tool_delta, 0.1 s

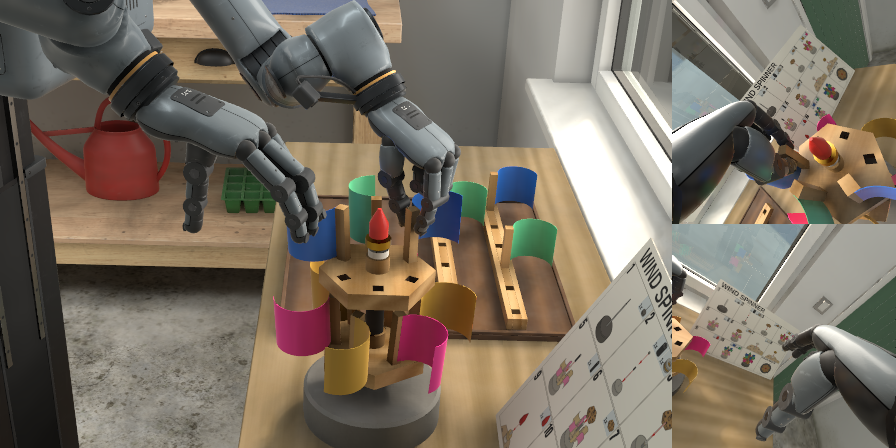R -70 433 832, 21 98 -7, 93 -22 -29, 96, tips 17 -13 122, 29 106 123, 6 107 125, -18 107 121. L 104 551 1064, 5 100 -5, -81 6 58, 2, tips 16 -33 124, 24 -58 125, 6 -45 63, -14 -43 57. Base. Camera 812, 1 47 88, 100 -2 0

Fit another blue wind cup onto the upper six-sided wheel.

R500500500t500500500i500500500m500500500r500500500 L500500500500500500502t500501500i500498500m500500500r500500500 B500500500
